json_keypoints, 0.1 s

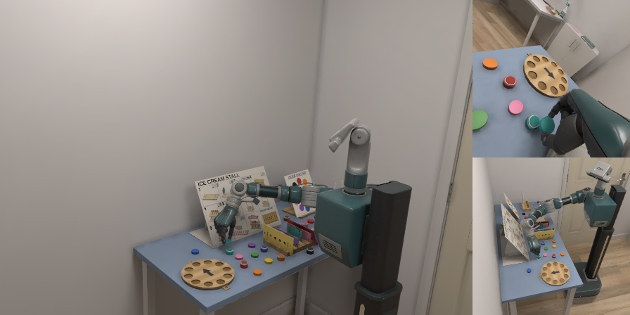R 524 203 59, -1 0 -100, -40 92 1, 17, tips 14 24 124, 15 66 125, 7 46 63, -10 42 56, -22 41 51. Base. Camera -872 1117 910, 79 -54 -28, -55 -83 4
{"arm": {"points": [525.2, 202.7, 178.9, 531.6, 186.1, 58.8, 516.9, 219.9, 59.0], "thumb": [13.9, 24.2, 124.2], "index": [14.9, 66.3, 124.9], "middle": [6.6, 45.5, 62.6], "ring": [-10.4, 42.1, 56.3], "little": [-21.8, 41.4, 51.3]}, "base": [0.0, 0.0, 0.000]}

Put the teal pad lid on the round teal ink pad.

{"arm": {"points": [518.4, 201.6, 174.5, 521.7, 192.2, 54.4, 513.2, 211.6, 54.6], "thumb": [14.9, 38.2, 121.2], "index": [17.1, 52.2, 121.0], "middle": [6.6, 45.6, 62.5], "ring": [-10.6, 42.3, 56.0], "little": [-21.4, 41.4, 51.3]}}
